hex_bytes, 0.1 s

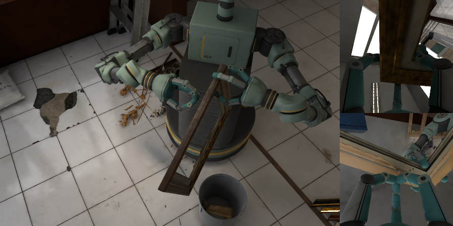R 75 720 584, 88 -2 -48, 41 -49 77, 0, tips 0 -6 134, 5 3 135, -6 3 134. L 148 703 650, -86 -1 50, -26 87 -43, 76, tips 0 46 146, 34 -24 146, -45 -21 146. Camera 1713, -1 81 59, 100 1 0

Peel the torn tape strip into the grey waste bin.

800800800800800800FFF8007E981283081A8237DF81982380080080080080080092A800800800800800800800800800
